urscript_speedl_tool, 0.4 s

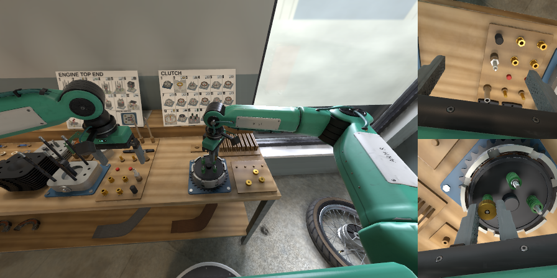R 23 454 409, 1 100 0, -51 0 -86, 24. L -275 345 295, 0 100 1, -100 0 -5, 110. Base. Camera 546, 0 65 76, 100 0 0

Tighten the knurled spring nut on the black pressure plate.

speedl(in_tool([0.001, -0.002, 0.002, 0.00, 0.00, 2.07]), a=5) # right
rq_move(233) # right
speedl(in_tool([0.000, 0.000, 0.000, 0.00, 0.00, 0.00]), a=5) # left
rq_move(1) # left
set_base([0.000, 0.000, 0.000])
